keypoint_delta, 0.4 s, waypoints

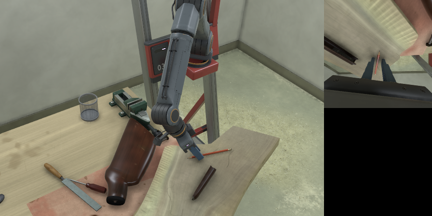R 181 1083 1054, 51 85 16, -30 -1 96, 26. Camera 1141, 2 63 77, 100 -4 0

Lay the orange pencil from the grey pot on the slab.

R496462499509501475493500527
